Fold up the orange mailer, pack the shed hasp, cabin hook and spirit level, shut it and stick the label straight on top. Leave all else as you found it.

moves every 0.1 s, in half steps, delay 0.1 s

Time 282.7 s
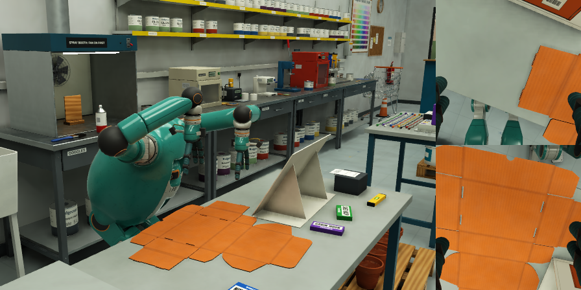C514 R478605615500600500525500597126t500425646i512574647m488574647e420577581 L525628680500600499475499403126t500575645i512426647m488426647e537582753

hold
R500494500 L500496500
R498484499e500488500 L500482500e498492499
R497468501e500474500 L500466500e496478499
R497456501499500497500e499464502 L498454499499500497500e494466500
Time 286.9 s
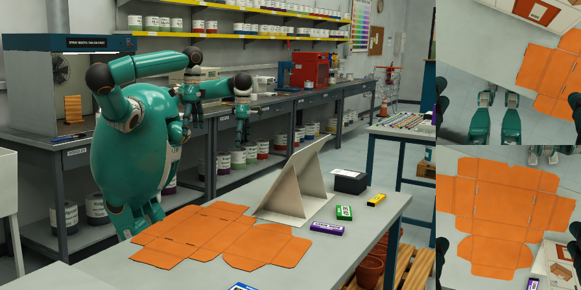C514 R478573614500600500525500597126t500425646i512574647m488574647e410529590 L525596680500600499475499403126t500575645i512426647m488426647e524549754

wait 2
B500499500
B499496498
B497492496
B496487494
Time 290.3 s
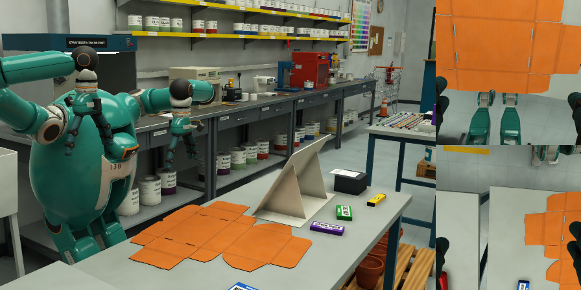C514 R411573548500600500547500589126t500425646i512574647m488574647e339529539 L471595601500600499454499411126t500575645i512426647m488426647e487549673

hold
hold
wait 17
R500492500t500504500i500496500m500496500 L500492500t500496500i500504500m500504500
R500486500t500512500i500488500m500488500 L500486500t500488500i500512500m500512500
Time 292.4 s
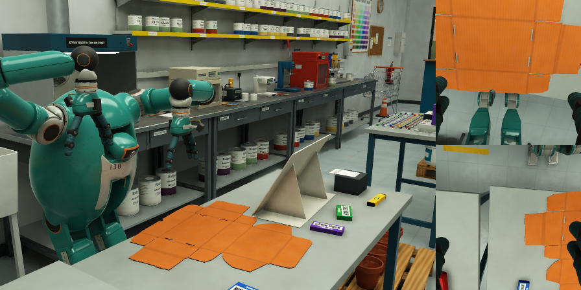C514 R411573547500600500547500589126t500425646i512574647m488574647e339529539 L471596600500600499454499411126t500575645i512426647m488426647e487549673

R500490500 L500488500t500488500i500512500m500512500
R500496500t500510499i500490499m500490499 Lt500490500i500511500m500511500
Rt500507499i500489499m500489499 Lt500493500i500511500m500511500
Rt500506500i500489500m500489500 Lt500494500i500511500m500511500
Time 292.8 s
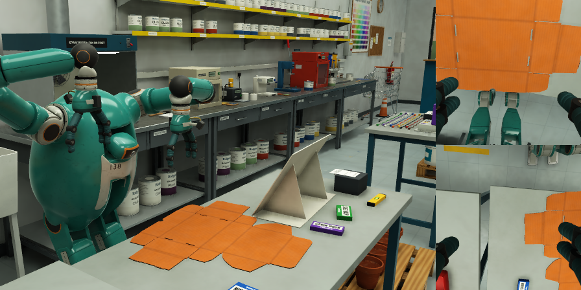C514 R411571547500600500547500589106t500437646i512561647m488561647e339529539 L471593600500600499454499411106t500562646i512439647m488439647e486548673

Rt500506500i500488500m500488500 Lt500495500i500511500m500511500
Rt500506500i500487496m500487496 Lt500494499i500511498m500511498
Rt500508500i500488493m500488493 Lt500493500i500511494m500511494
Rt500508500i500486486m500486486 Lt500492499i500512488m500512488
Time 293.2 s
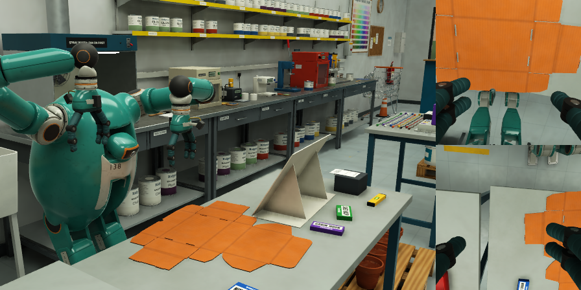C514 R411571547500600500547500589084t500445645i512546646m488546646e339529539 L471593600500600499454499411085t500555646i512453647m488453647e486548673

Rt500509499i500488488m500488488 Lt500491498i500512486m500512486
Rt500509495i500489492m500489492 L497502499499500503500t500491495i500511490m500511490
Rt500510491i500490497m500490497 L492502497498500505500t500491492i500511495m500511495
Rt500510487i500494499m500494499 L485502497496502509500t500490488i500510498m500510498e502498504
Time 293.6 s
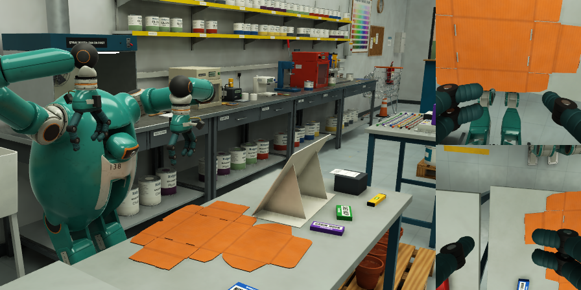C514 R411571547500600500547500589057t500456644i512530632m488530632e339529539 L470594600499600499454499411058t500544644i512469632m488469632e487548673

Rt500511488i500494499m500494499 L478504496496502513500t500489488i500506499m500506499e504496507
Rt500509493 L475502495493502517500t500491493i500504500m500504500e505500509
Rt500507497 L469502493493502522500t500493497i500502500m500502500e506502511
Rt500506500 L462498493491500525500t500494499e504500512
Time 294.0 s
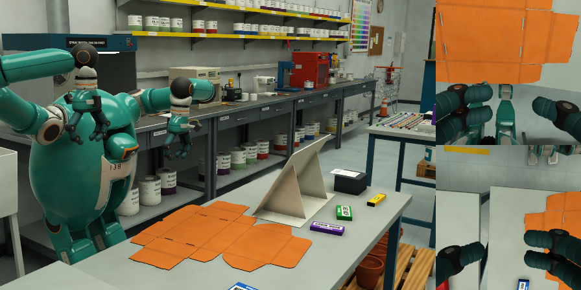C514 R411571547499600500547500589035t500470630i512522631m488522631e339529539 L466594599489599496453491412036t500531630i512478631m488478631e487548674

Rt500505500 L457498491490500528500t500495500e507502514
Rt500504500 L452490491488500533500t500496500e508500516
Rt500506498i500497499m500497499 L451488487487496536500t500495499i500503499m500503499e509504518
Rt500501500i500499500m500499500 L450478486485494540500t500499500i500501500m500501500e508502520
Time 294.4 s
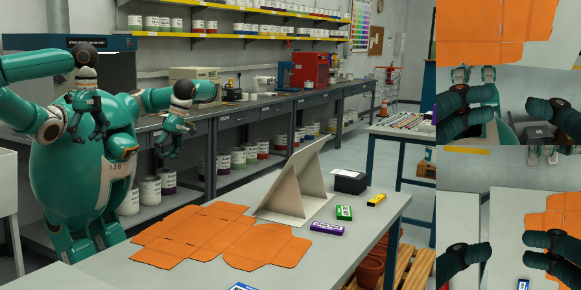C514 R411571547499600500547500588028t500476630i512521630m488521630e339529539 L456593597468594488456475414029t500525630i512479631m488479631e489548677

Rt500503499i500497499m500497499 L449474484484492542500t500496499i500504499m500504499e508504520
Rt500499501i500501501m500501501 L451464480484488547500t500500501i500499500m500499500e509504522
L457454477485482549500e510502524
L465448476485478549500e511504526
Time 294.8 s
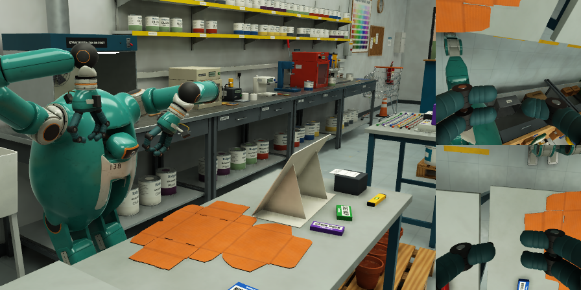C514 R411571547500600500547500589023t500479629i512519630m488519630e339529539 L444586593442578475474453416023t500521629i512481630m488481630e490548681

Ri500501500m500501500 L476442472486474550500e509504527
L490436467485470553500e510504528
L507436462487464552500e510506528
L526438459491458552500e509506531
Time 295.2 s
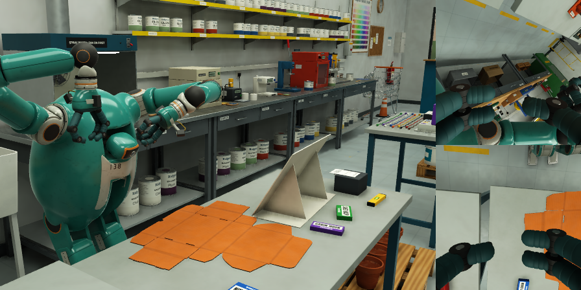C514 R411571547500600500547500589026t500478630i512521631m488521631e339529539 L438573586425548454511440420026t500522630i512479630m488479630e492549687

L544440459493454551500e508502532
L563450460495448550500e509502534
L582462462499444546500e507502535
L598474467502440539500e505498536
